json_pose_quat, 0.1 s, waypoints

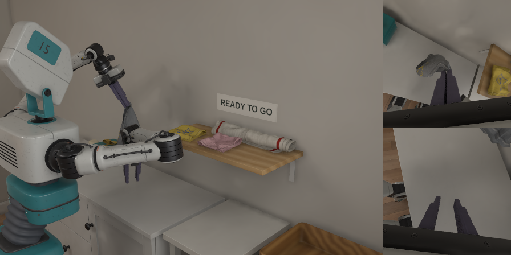R 398 -70 146, 21 36 -91, 92 -39 5, 34. L 481 59 438, 41 -21 -89, 47 -78 40, 2. Base. Camera -529 -1360 839, 68 68 -29, 71 -71 -1
{"right": {"position": [0.398, -0.070, 0.146], "rotation": [0.096, -0.812, -0.542, -0.192], "gripper": 0.034}, "left": {"position": [0.481, 0.059, 0.438], "rotation": [0.164, 0.929, 0.285, 0.170], "gripper": 0.002}, "base": [0.000, 0.000, 0.000]}

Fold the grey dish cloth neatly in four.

{"left": {"position": [0.480, 0.054, 0.438], "rotation": [0.178, 0.905, 0.353, 0.157], "gripper": 0.003}}
